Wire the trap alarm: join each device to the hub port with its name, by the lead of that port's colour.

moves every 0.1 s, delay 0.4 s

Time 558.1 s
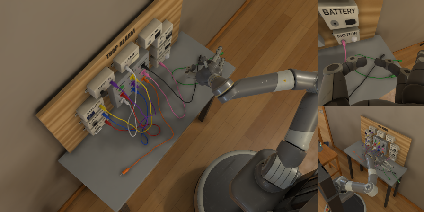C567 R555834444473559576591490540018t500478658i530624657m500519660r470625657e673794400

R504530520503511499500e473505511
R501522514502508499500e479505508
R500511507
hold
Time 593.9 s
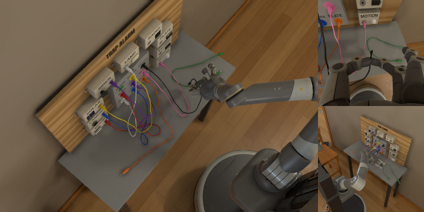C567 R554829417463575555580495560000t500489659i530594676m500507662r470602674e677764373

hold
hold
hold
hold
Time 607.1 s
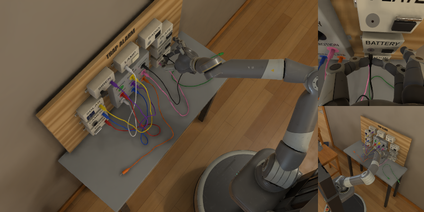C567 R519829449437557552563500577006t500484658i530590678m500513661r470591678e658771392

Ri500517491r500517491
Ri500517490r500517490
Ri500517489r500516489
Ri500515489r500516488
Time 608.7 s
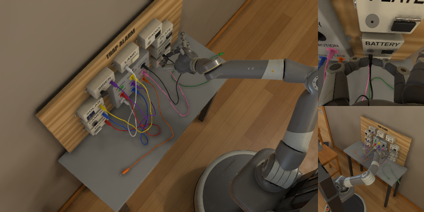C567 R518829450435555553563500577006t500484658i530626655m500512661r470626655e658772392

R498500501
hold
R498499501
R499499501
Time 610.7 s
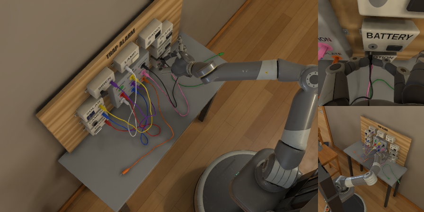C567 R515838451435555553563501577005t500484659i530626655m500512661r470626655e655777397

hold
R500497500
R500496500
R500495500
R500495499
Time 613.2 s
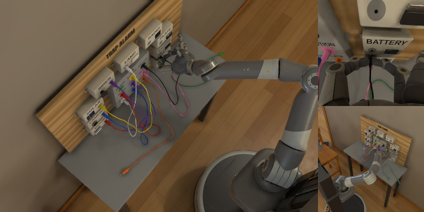C567 R516833450435555553563500577005t500483659i530626655m500512661r470626655e655774395

R500490502
R498494503
R498497502
hold
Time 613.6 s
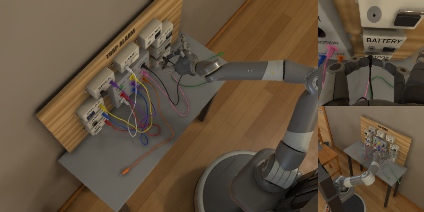C567 R519830449435555553563500577005t500483659i530626655m500512661r470626655e658772392

hold
hold
hold
R500501501502500501500
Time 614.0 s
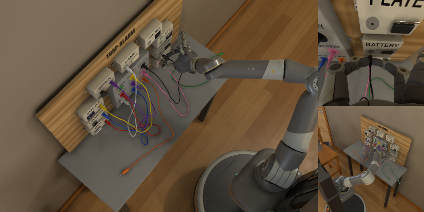C567 R518828449435555553563500577005t500483659i530626655m500512661r470626655e658771391

R499501501503501503500
R499501501503501504500
R499500500504501503500
R499500501504501503500
R499500500503500503500
R500501500502500502500
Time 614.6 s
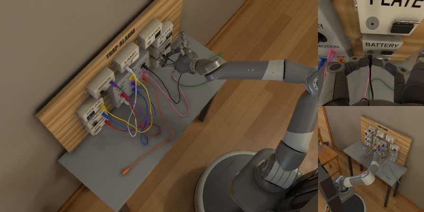C567 R518828450434552554564500577005t500483659i530626655m500512661r470626655e658772392

R500500500
hold
hold
hold
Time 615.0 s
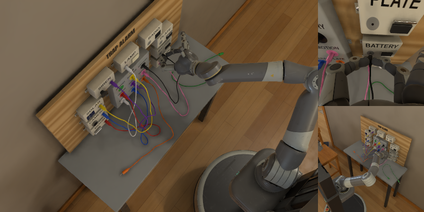C567 R518828450433546557564499576005t500483659i530626655m500512661r470626655e660775394

hold
R499500500
hold
R499500501
R498500502
hold
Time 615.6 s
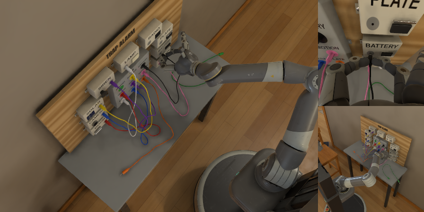C567 R518828450432545558565499576005t500483659i530626655m500512661r470626655e660776394

R498500501
hold
R499500501
R499500501
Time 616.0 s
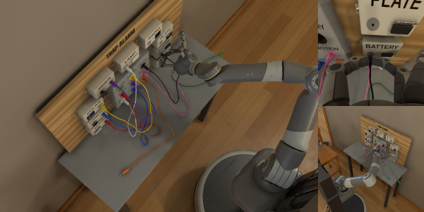C567 R517828451432545558565499576005t500484659i530626655m500512661r470626655e659776395

hold
R499500501
hold
hold
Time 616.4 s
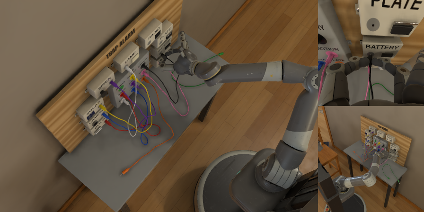C567 R517828451432545558565499576005t500483659i530626655m500512661r470626655e659776395

hold
R499501502
hold
hold
R498500502
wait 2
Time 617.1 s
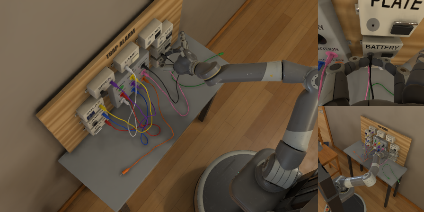C567 R517828451432546558564499576005t500484659i530626655m500512661r470626655e659776395

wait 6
R498500502
hold
hold
R498500503
hold
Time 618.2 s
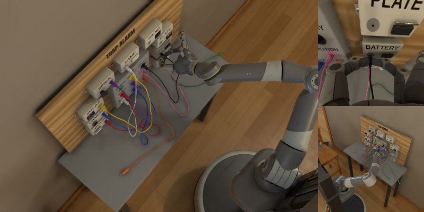C567 R516828451432545558564499576005t500483659i530626655m500512661r470626655e658776395

hold
hold
R500501501
R500501501
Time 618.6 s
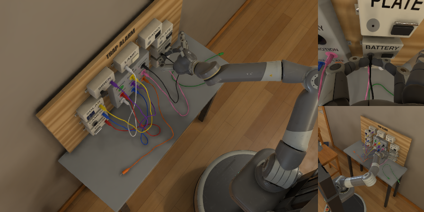C567 R516828451432546558564499576005t500483659i530626655m500512661r470626655e658776395

hold
hold
hold
R500500500
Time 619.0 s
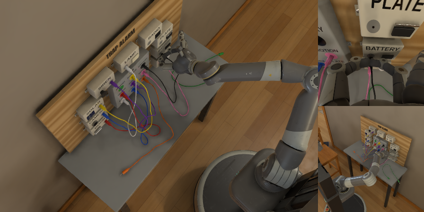C567 R516828451432545558564499576000t500487657i530626655m500505657r470626655e658776395

hold
hold
hold
hold
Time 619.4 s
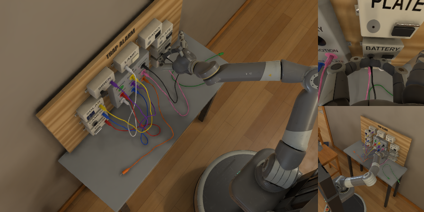C567 R516828451432545558565499576000t500487656i530626655m500505657r470626655e658776395

Rt500495501i500498501m500511503r500498501
Rt500489502m500517503
Rt500489502
Rt500493501m500511502
Rt500497500i500501500m500503501
hold
Rm500499500
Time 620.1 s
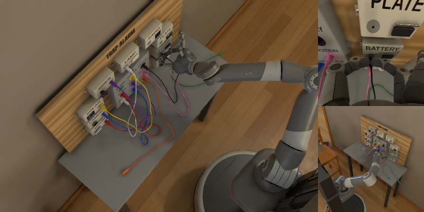C567 R516828452432545558565499576006t500483657i530624657m500512659r470624657e658776395

R500499500
hold
hold
hold
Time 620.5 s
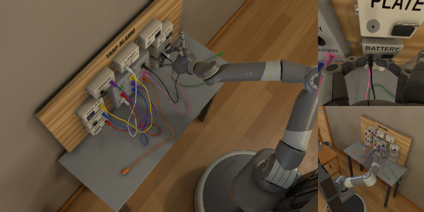C567 R516828452432545558565499576022t500477658i530626656m500522661r470624657e658776395

hold
R501500499
hold
hold
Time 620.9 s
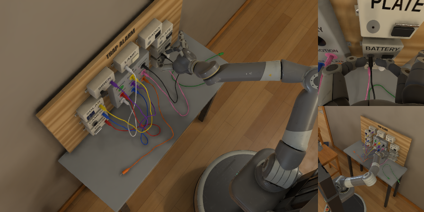C567 R516828452432545558565499576022t500476658i530625657m500521661r470624657e658776395

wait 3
R500502501
R500505501
R499507501
R499507500
R500506500
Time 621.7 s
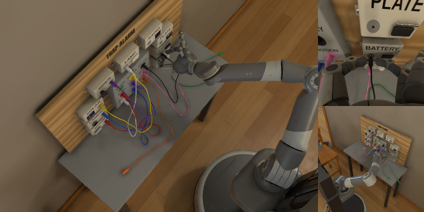C567 R516828451432545558565499576022t500476658i530625657m500521661r470624657e658776395

R500505500
hold
R500501500
hold
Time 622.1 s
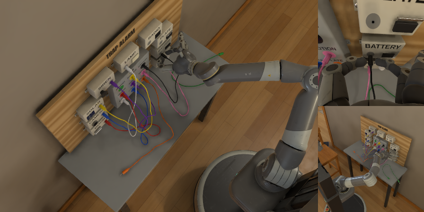C567 R516830452432545558565499576022t500476658i530625657m500521661r470624657e658777396

hold
hold
Rt500505500m500494500
hold
Rt500505500m500494500
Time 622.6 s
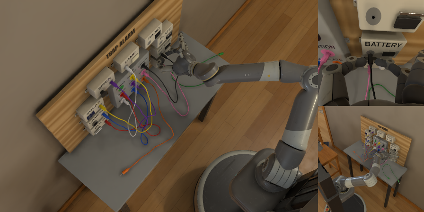C567 R516832452432545558565499576022t500476658i530625657m500521661r470624657e658778397

Rt500504500m500494500
Rt500498500m500494500
Rt500502498i500499501m500494496r500500501
Rt500509494i500496504m500484489r500498502
Rt500516490i500492506m500476483r500493506
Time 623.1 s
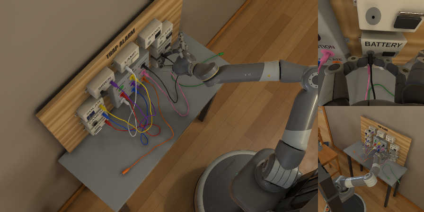C567 R516831452432545558565499576012t500481658i530625657m500515661r470624657e658778397

Rt500517489i500491507m500475482r500493506
Rt500518490i500492506m500474482r500492506
Ri500492506r500492506
Ri500492505m500473482r500492506
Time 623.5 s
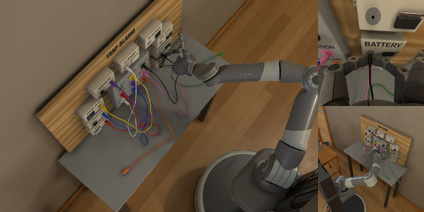C567 R516832452432545558565499576008t500481657i530622659m500512659r470623658e658778397

Ri500492505r500492505
Ri500492505r500492505
Ri500492505r500492505
Ri500492504r500492505
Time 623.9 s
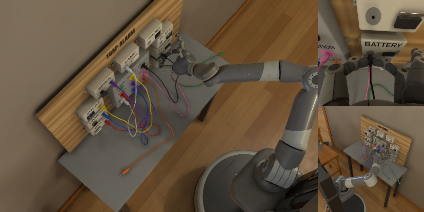C567 R516832452432545558565499576007t500483657i530612667m500512659r470614666e658778397

Rr500492504
hold
Ri500496501r500496502
Ri500515491r500516490
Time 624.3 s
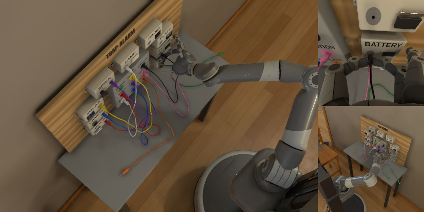C567 R516832452432545558565499576007t500483657i530602673m500513659r470604672e658778397

Ri500517490
Ri500517490r500517489
Ri500515489r500514490
Ri500512491r500511492
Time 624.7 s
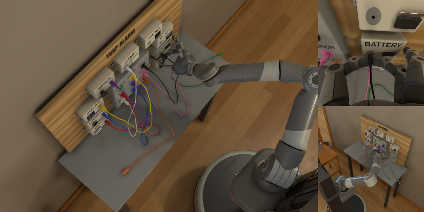C567 R516832452432545558565499576007t500483657i530596675m500513659r470598675e658778397

Ri500510492r500509493
hold
hold
hold
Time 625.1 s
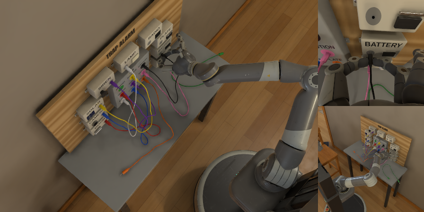C567 R516832452432545558565499576007t500483657i530619662m500513660r470619661e658778397

hold
R500499500
R499498500
R498498501
R498498502
R497498503
R495499504
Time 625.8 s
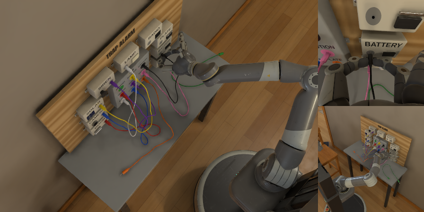C567 R516832452432546558565499576007t500483657i530626655m500513659r470626656e658778397

R495499504
R494499505
R493499506
R493499506
